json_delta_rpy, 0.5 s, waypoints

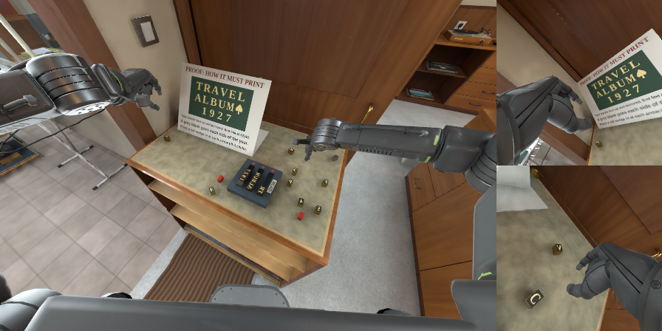R 584 -199 81, 0 -1 -100, 98 -20 0, 18, tips 12 18 104, 13 61 105, 5 36 62, -9 34 55, -18 33 50. L 541 267 315, 47 -1 -88, -88 0 -47, 20, tips 12 -17 105, 12 -61 106, 5 -37 62, -8 -34 55, -18 -33 50. Base. Camera 131 4 538, 64 3 -76, 5 -100 0

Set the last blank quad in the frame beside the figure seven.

{"right": {"position": {"x": 34.8, "y": -123.1, "z": -11.5}, "rotation": {"roll": 0.5, "pitch": 0.0, "yaw": -35.9}, "thumb": {"thumb_x": 0.1, "thumb_y": -0.2, "thumb_z": 0.0}, "index": {"index_x": -0.1, "index_y": 0.1, "index_z": 0.0}, "middle": {"middle_x": -0.1, "middle_y": 0.0, "middle_z": 0.1}, "ring": {"ring_x": -0.1, "ring_y": -0.6, "ring_z": 0.3}, "little": {"little_x": 0.6, "little_y": 0.1, "little_z": -0.4}}, "left": {"position": {"x": -0.2, "y": -0.4, "z": 0.2}, "thumb": {"thumb_x": 0.1, "thumb_y": -0.1, "thumb_z": 0.0}, "index": {"index_x": -0.1, "index_y": 0.2, "index_z": 0.0}, "middle": {"middle_x": 0.0, "middle_y": -0.1, "middle_z": 0.2}, "ring": {"ring_x": -0.1, "ring_y": 0.0, "ring_z": -0.6}, "little": {"little_x": 0.1, "little_y": -0.2, "little_z": 0.1}}, "base": {"forward": 0.0, "left": -0.1, "turn_left": 0.0}}
